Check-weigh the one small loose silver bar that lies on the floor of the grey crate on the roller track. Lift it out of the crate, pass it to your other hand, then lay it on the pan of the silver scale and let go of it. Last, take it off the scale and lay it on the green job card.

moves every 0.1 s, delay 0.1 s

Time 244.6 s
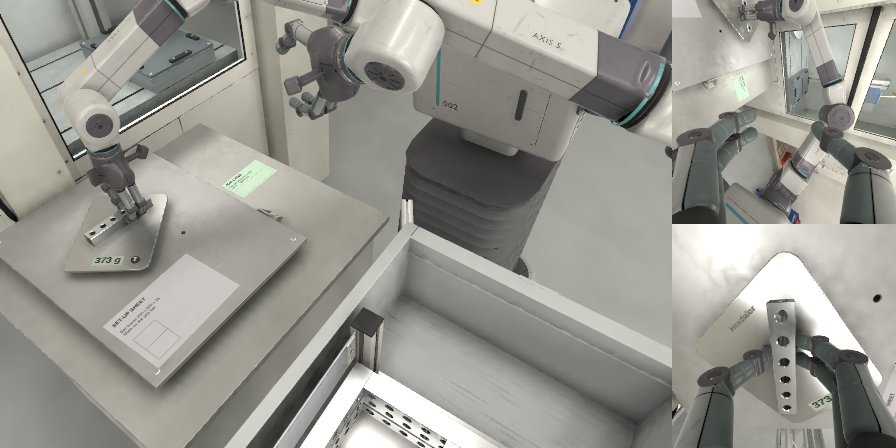C548 R390687427496600498580503440021t500481645i512519646m488519647e453588491 L487595405446551567468414539060t500539645i512462646m488463646e612583352

Rt500498500i500501500m500501500
Rt500498500i500502500m500502500
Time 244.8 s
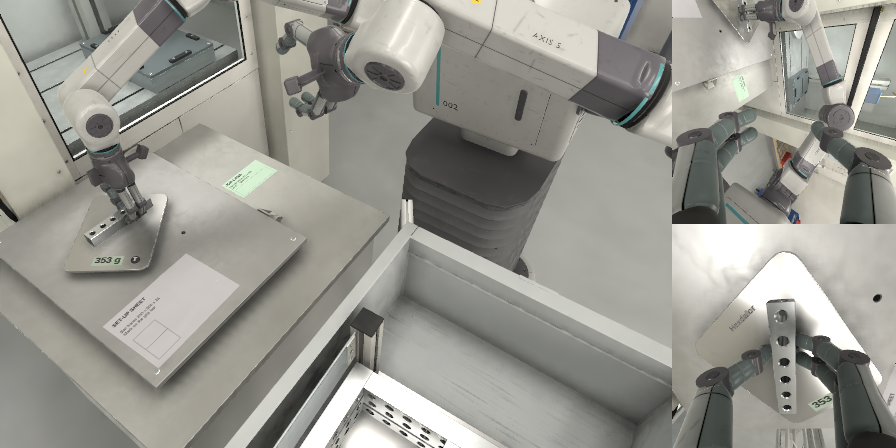C548 R390687427495600498580503440023t500479645i512520647m488520647e453588491 L487595405446551567468414539060t500539645i512462646m488463646e612583352

Rt500496500i500505500m500505500
Rt500495500
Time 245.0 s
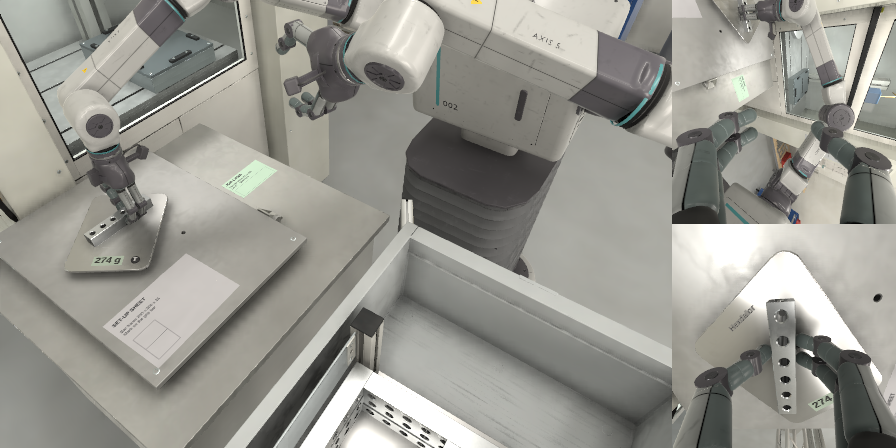C548 R390687427495600498580503440026t500478645i512521647m488521647e453588491 L487595405446551567468414539060t500539645i512462646m488463646e612583352

hold
hold
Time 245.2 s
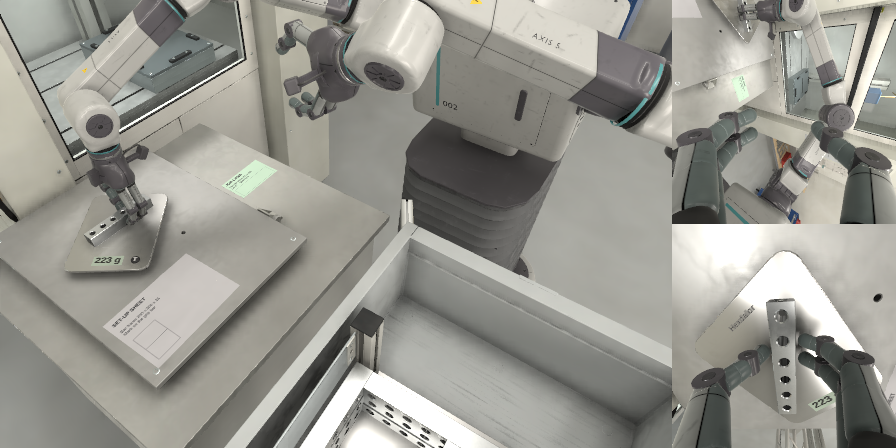C548 R390687427495600498580503440033t500475645i512524647m488524647e453588491 L487595405446551567468414539060t500539645i512462646m488463646e612583352

R501497501t500498500i500502500m500502500
R501491500t500493501i500507500m500507500
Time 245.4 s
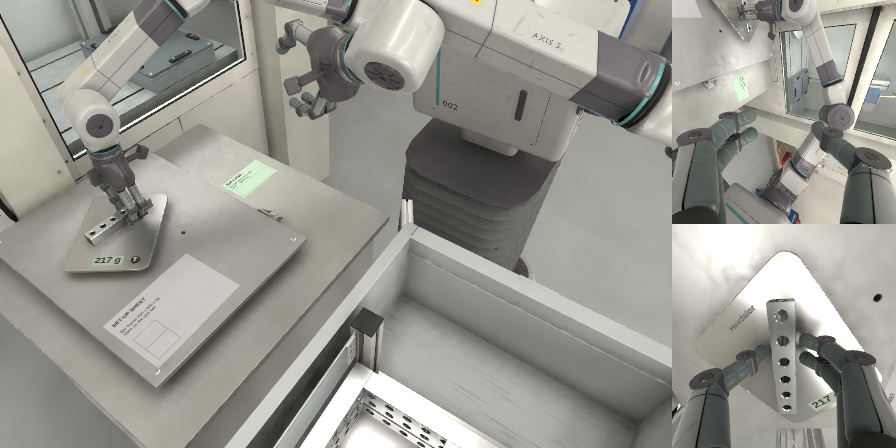C548 R390687427495600498580503440034t500474645i512525647m488525647e453588491 L487595405446551567468414539060t500539645i512462646m488463646e612583352

R501484499i500507500m500507500
R498481495500499499500t500495500
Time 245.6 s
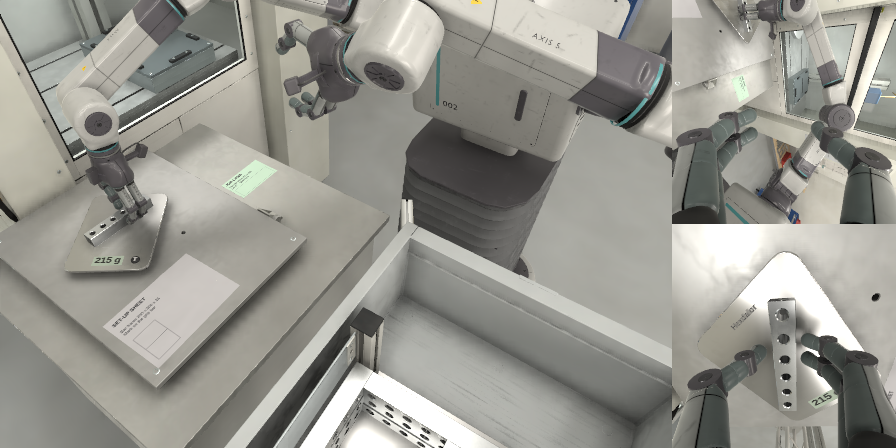C548 R390685427495600498580503440043t500469646i512529647m488529647e453586491 L487595405446551567468414539060t500539645i512462646m488463646e612583352

R495481492501499497500
R494486491
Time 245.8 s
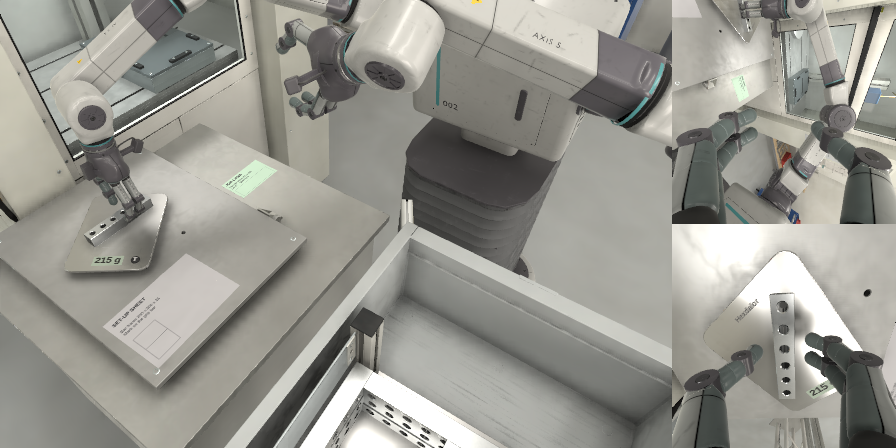C548 R389681425498600498581501441047t500467645i512532647m488532647e453587489 L487595405446551567468414539060t500539645i512462646m488463646e612583352

R495491492501500498500
R498494496
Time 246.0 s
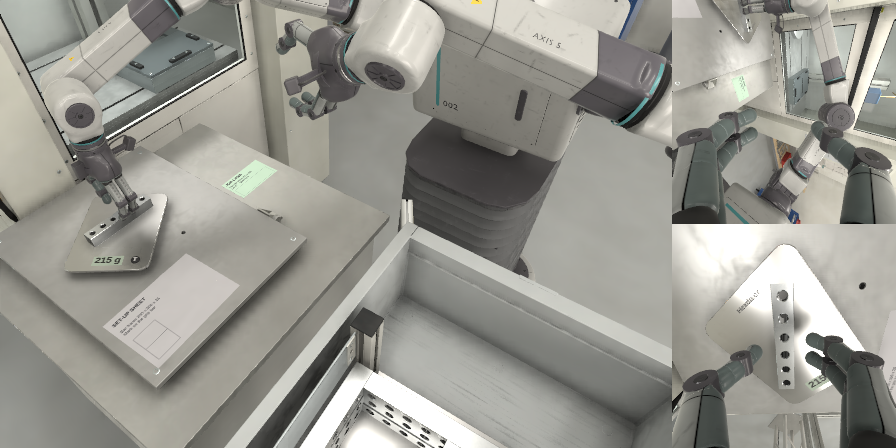C548 R387679424499600499581500441047t500467645i512532647m488532647e453589486 L487595405446551567468414539060t500539645i512462646m488463646e612583352

hold
hold
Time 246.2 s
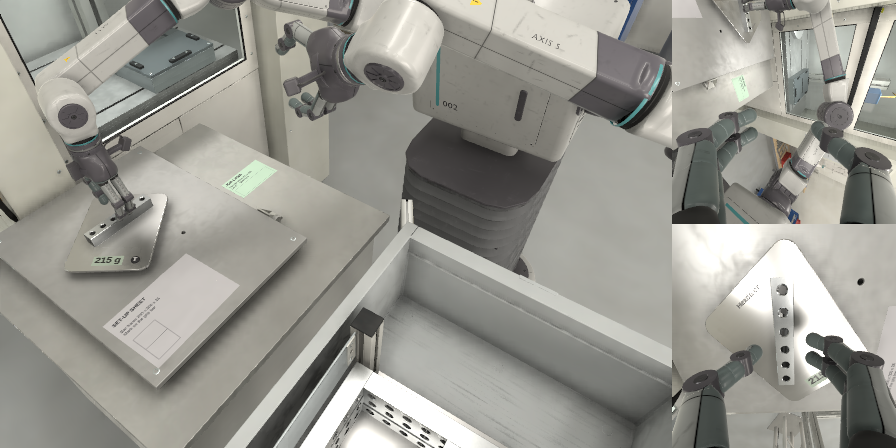C548 R387679423500600499581500441047t500467645i512532647m488532647e453589486 L487595405446551567468414539060t500539645i512462646m488463646e612583352

R502498501
hold
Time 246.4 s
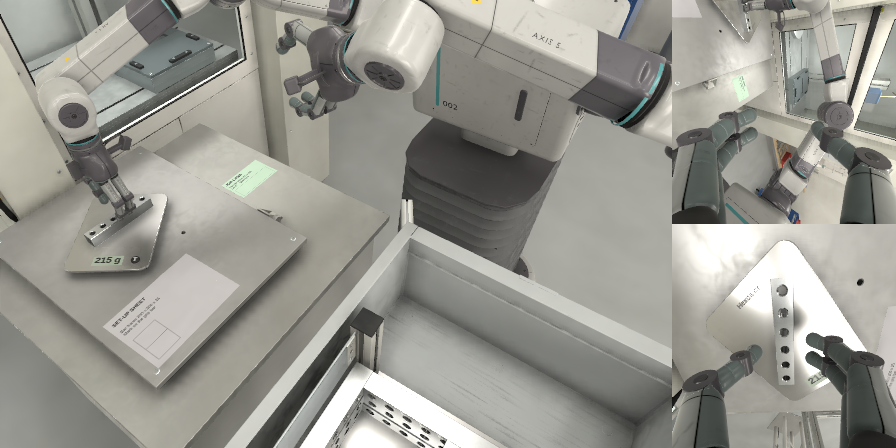C548 R387679423499600499581500441047t500467645i512532647m488532647e453589486 L487595405446551567468414539060t500539645i512462646m488463646e612583352

hold
hold
R502499500
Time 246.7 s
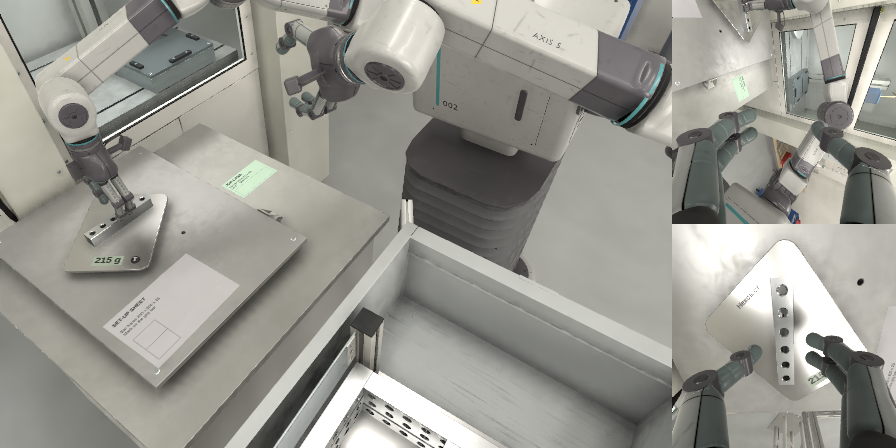C548 R387679423499600499581500441047t500467645i512532647m488532647e453589486 L487595405446551567468414539060t500539645i512462646m488463646e612583352

hold
hold
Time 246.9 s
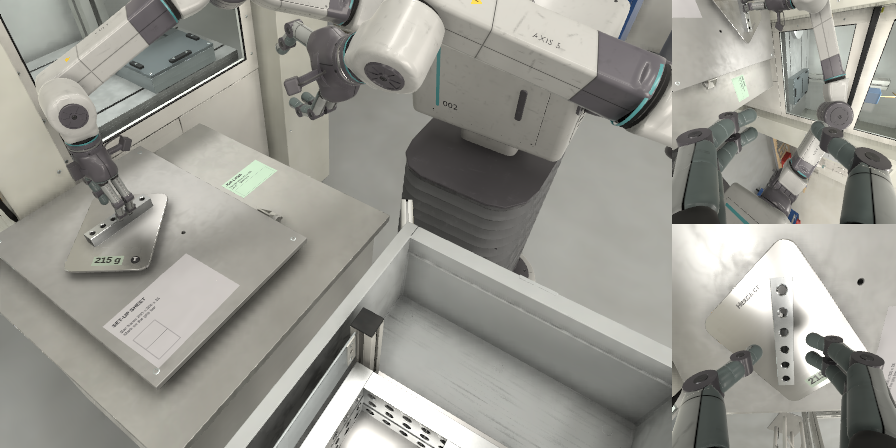C548 R387679423499600499581500441047t500467645i512532647m488532647e453589486 L487595405446551567468414539060t500539645i512462646m488463646e612583352

R502498501
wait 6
R502504501
R502510501501500500500
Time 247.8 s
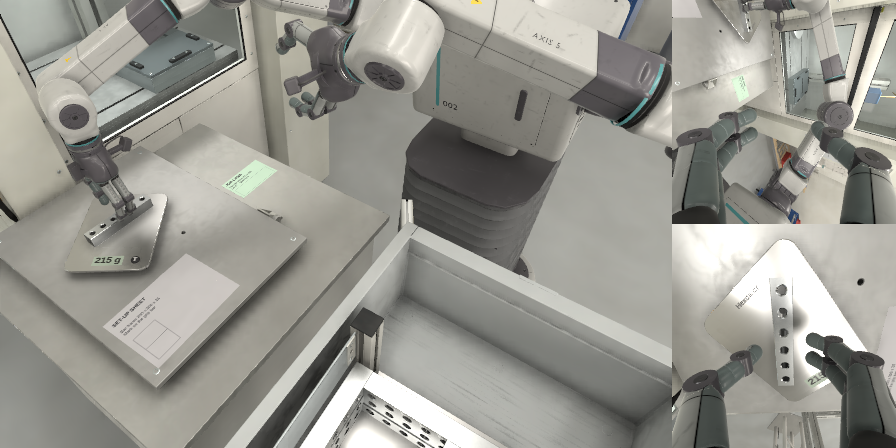C548 R387679423499600499581500441047t500467645i512532647m488532647e453589486 L487595405446551567468414539060t500539645i512462646m488463646e612583352

R501514501
R501514500t500502500i500497500m500497500
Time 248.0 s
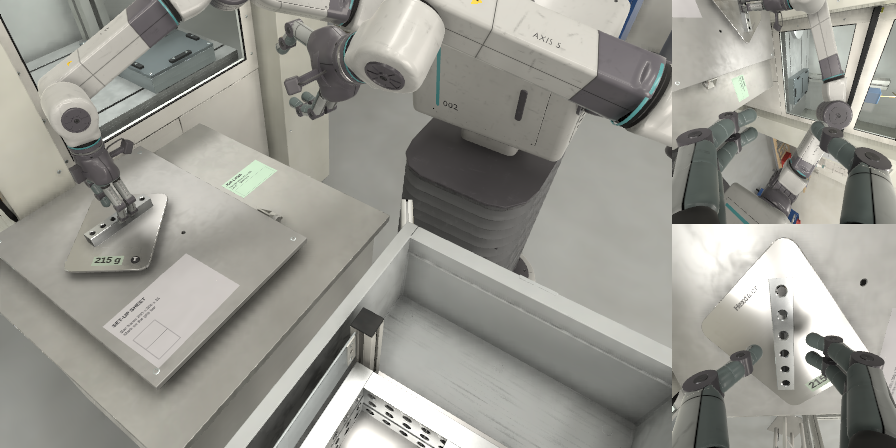C548 R387683423500600500581500441047t500467645i512532647m488532647e453591484 L487595405446551567468414539060t500539645i512462646m488463646e612583352

R502511501t500505500i500495500m500494500
R502506501500500499500i500495500
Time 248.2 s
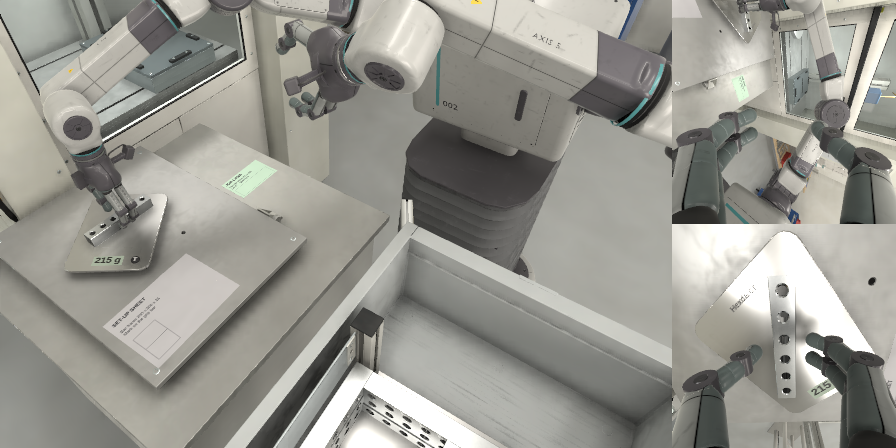C548 R387686423500600500581501441046t500468645i512531647m488531647e452593484 L487595405446551567468414539060t500539645i512462646m488463646e612583352

R502503501t500505500i500495500m500495500
R502500501500500500500i500497499m500497499
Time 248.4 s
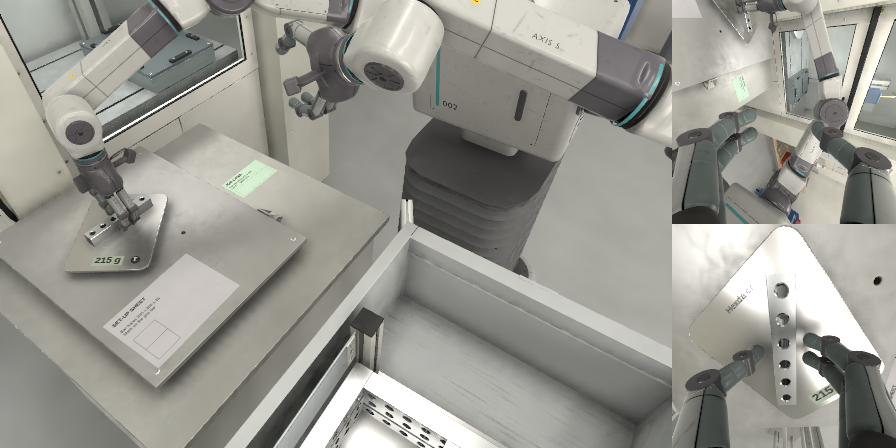C548 R387688423501600500581500441039t500471645i512527647m488527647e452594483 L487595405446551567468414539060t500539645i512462646m488463646e612583352

Rt500510497i500492498m500492498
Rt500504500i500496500m500496500
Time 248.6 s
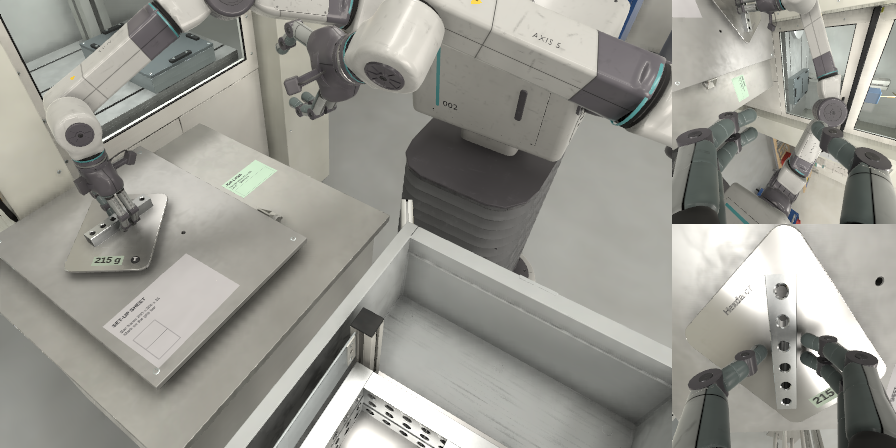C548 R387688423501600500581500441034t500474645i512525646m488525646e452594484 L487595405446551567468414539060t500539645i512462646m488463646e612583352

Rt500503501i500497501m500496501
Rt500502502i500497501m500497501
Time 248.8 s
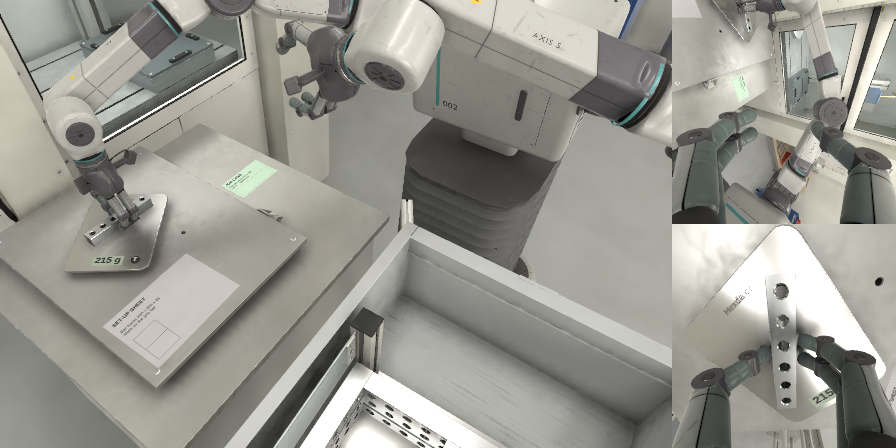C548 R387688423501600500581500441026t500478644i512522646m488521646e452594484 L487595405446551567468414539060t500539645i512462646m488463646e612583352

Rt500503500i500496500m500495500
Rt500505500i500495500m500494500
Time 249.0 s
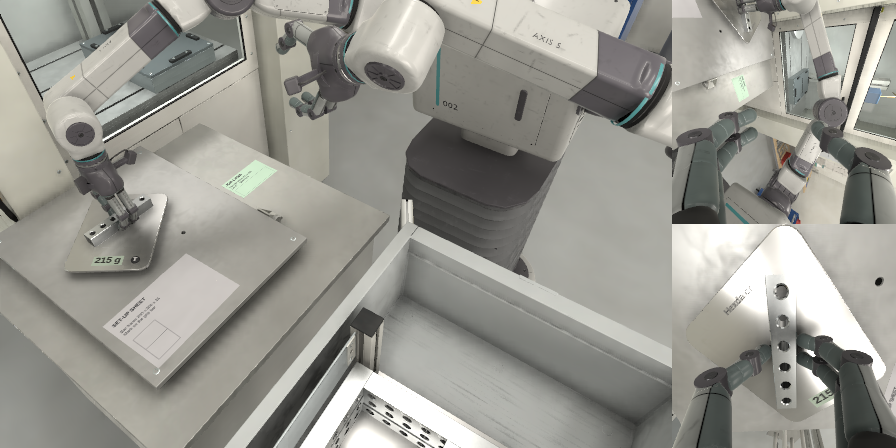C548 R387688423501600500581500441024t500479646i512521647m488520647e452594484 L487595405446551567468414539060t500539645i512462646m488463646e612583352

Rt500501500i500499500m500499500
Rt500511496i500493498m500492497
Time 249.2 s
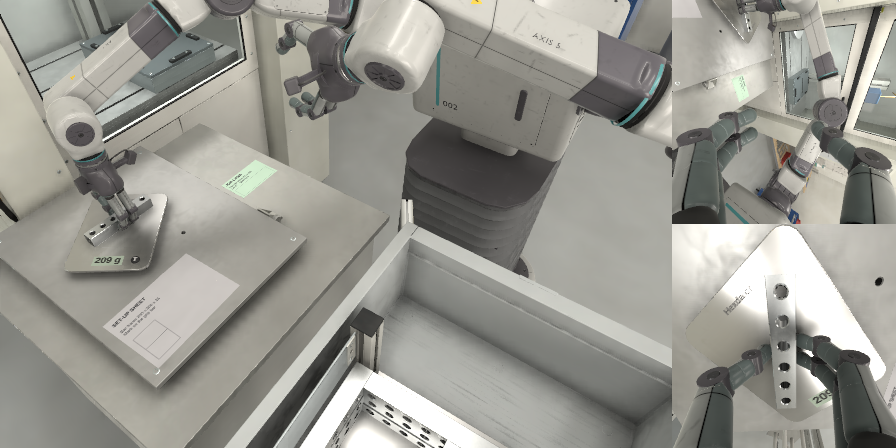C548 R387688423501600500581500441022t500480646i512519647m488519647e452594484 L487595405446550567468414539060t500539645i512462646m488463646e612583352

Rt500521491i500485495m500485494
Rt500527487i500480492m500479491
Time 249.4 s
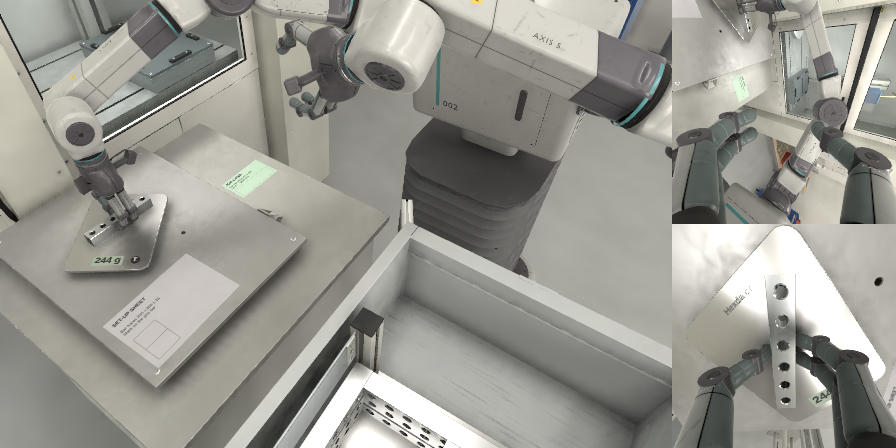C548 R387688423501600500581500441021t500481645i512519647m488518647e452594484 L487595405446550567468414539060t500539645i512462646m488463646e612583352

Rt500525488
Rt500525488i500480492m500479491
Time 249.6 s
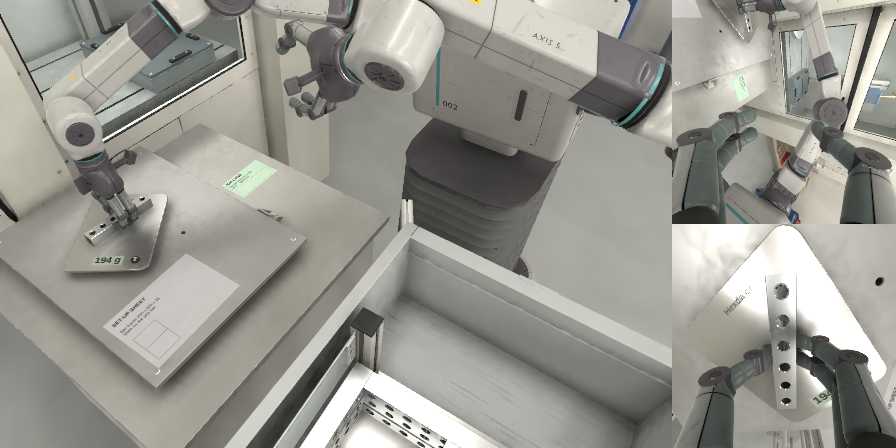C548 R387688423501600500581500441019t500482645i512518646m488518647e452594484 L487595405446551567468414539060t500539645i512462646m488463646e612583352

hold
hold
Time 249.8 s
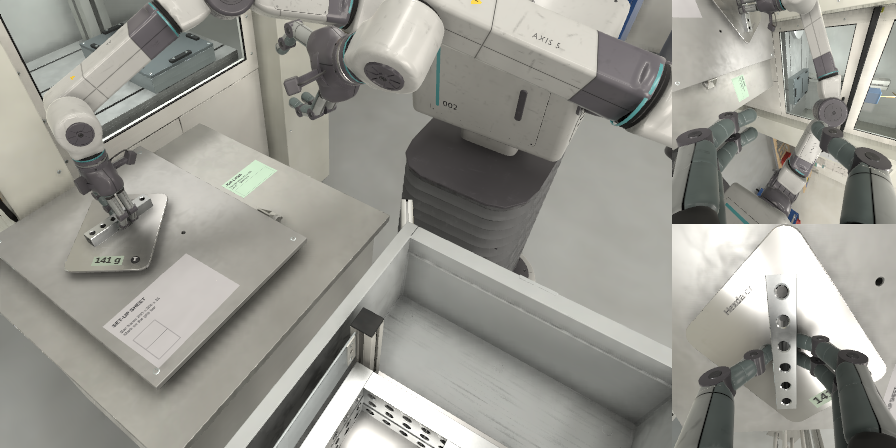C548 R387688423501600500581500441019t500482645i512518646m488518647e452594484 L487595405446551567468414539060t500539645i512462646m488463646e612583352

hold
hold
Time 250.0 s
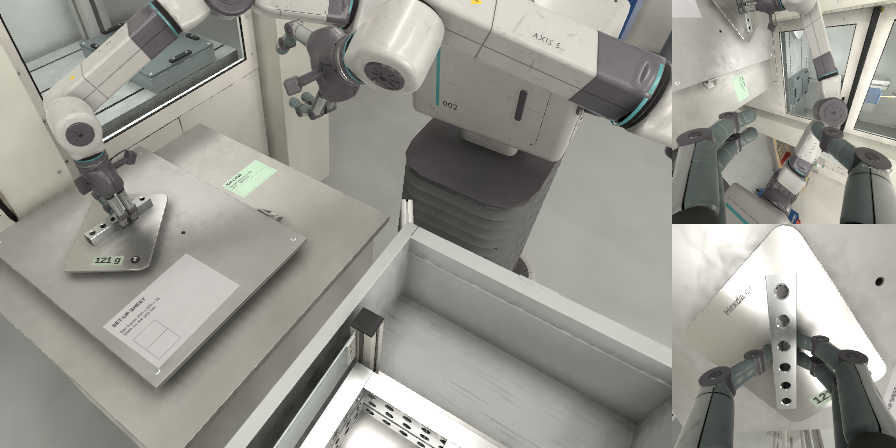C548 R387688423501600500581500441019t500482645i512518646m488518647e452594484 L487595405446551567468414539060t500539645i512462646m488463646e612583352

hold
hold
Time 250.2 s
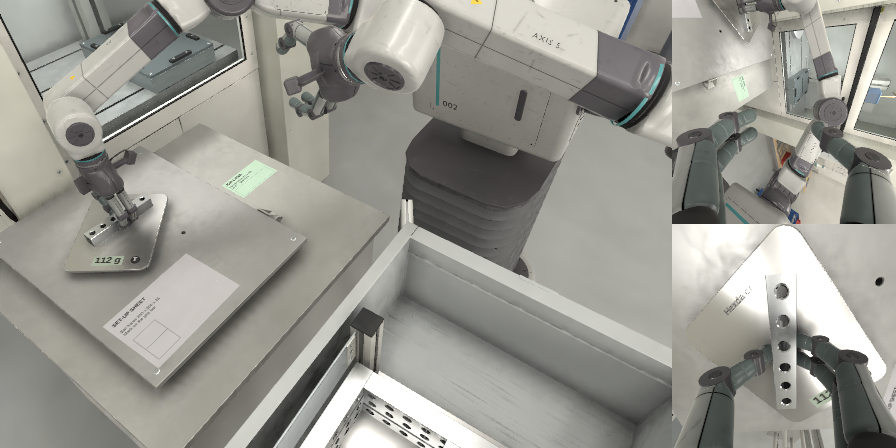C548 R387688423501600500581500441019t500482645i512518646m488518647e452594484 L487595405446551567468414539060t500539645i512462646m488463646e612583352

R503488501
R505479503
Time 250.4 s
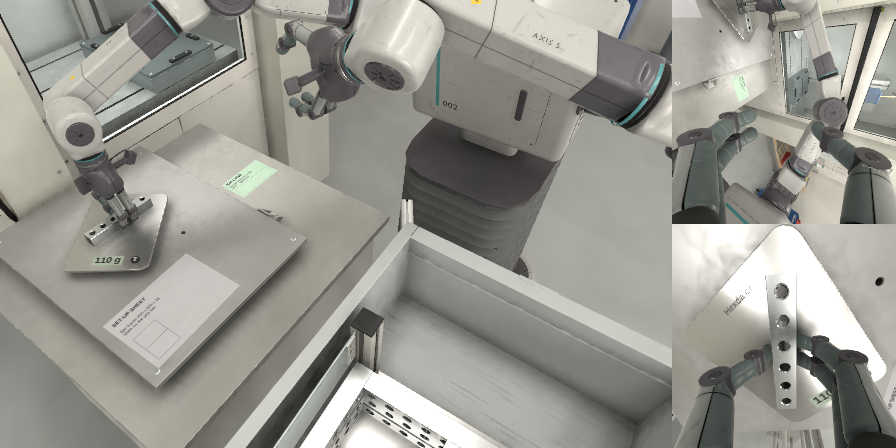C548 R387688423501600501581500441019t500482645i512518646m488518647e452593484 L487595405446551567468414539060t500539645i512462646m488463646e612583352

R510468509
R518463516
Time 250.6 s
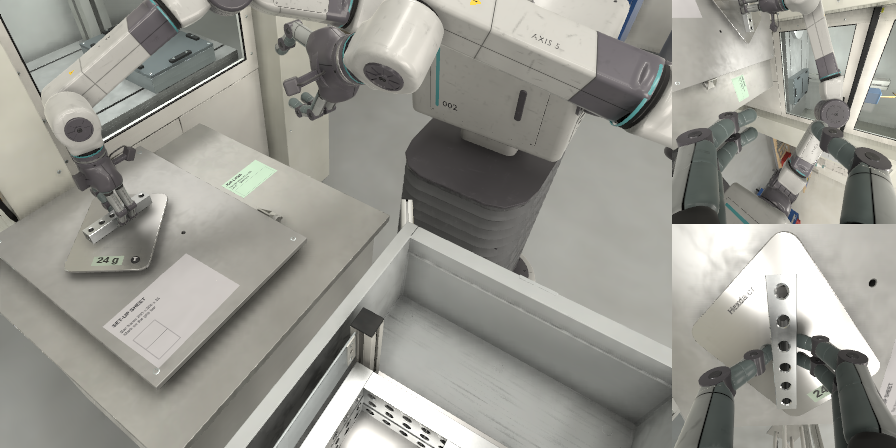C548 R388683424500600500581500441019t500482645i512518646m488518647e453588487 L487595405446550567468414539060t500539645i512462646m488463646e613583352

R528469525
R537482533
